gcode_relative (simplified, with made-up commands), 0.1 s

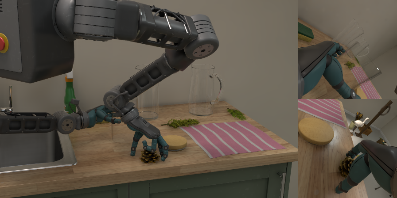R 366 -195 19, 0 0 -100, 31 -95 -1, 91, tips 15 -7 124, 23 98 127, 6 100 125, -10 40 66. L 464 -21 98, 48 -87 -9, -88 -48 0, 96, tips 15 25 115, 21 -118 116, 4 -118 117, -13 -119 114. Base. Camera -780 -899 631, 81 50 -30, 53 -85 1

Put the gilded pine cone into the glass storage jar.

T1 G91 G1 X0.4 Y-0.5 Z-2.6 A0.0 B0.0 C0.0 S90.5
